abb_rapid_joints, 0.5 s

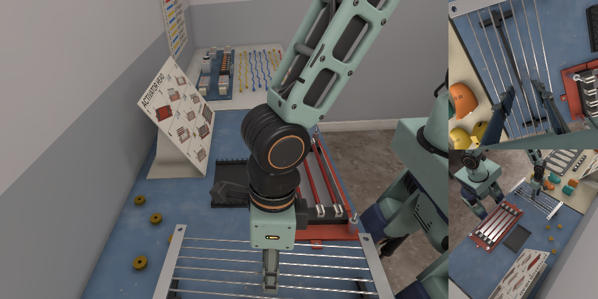R joints -31 32 -7 118 8 30 23, 416 179 101, 0 0 -100, -8 -100 0, 47. Torso joints 403. Base. Camera 451 459 564, 8 -82 -57, -100 -4 -8
MoveAbsJ [-31.2,32.0,-7.4,117.9,7.6,30.4,22.8], vmax, fine, tool0;
g_MoveTo 46.8;
Set_torso [403.2];
Set_base [0.0,0.0,0.0];

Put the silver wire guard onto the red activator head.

MoveAbsJ [-27.1,24.6,-13.2,128.1,11.4,28.7,29.8], vmax, fine, tool0;
g_MoveTo 37.5;
Set_base [0.0,0.1,0.0];
